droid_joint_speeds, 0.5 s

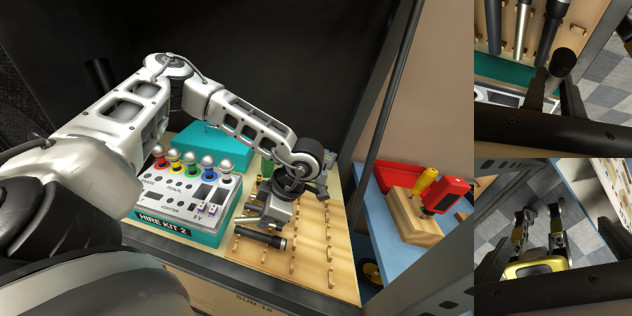R joints 117 48 -80 128 -57 101 -95, 281 -153 1166, 0 0 -100, 0 -100 0, 110. L joints 105 41 -118 118 -86 85 12, 353 206 955, -11 26 -96, -88 -48 -3, 19. Torso joints 453. Base. Head 43 35. Camera 104 60 1343, 59 56 -58, 68 -73 0

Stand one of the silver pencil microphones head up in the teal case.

[0.00, 0.00, 0.00, 0.01, -0.01, 0.00, 0.00, 0.00, 0.26, 0.84, 0.14, 0.09, 0.04, -0.21, -0.51, 1.00, 0.002, 0.000, 0.000, 0.000, 0.00, 0.00]
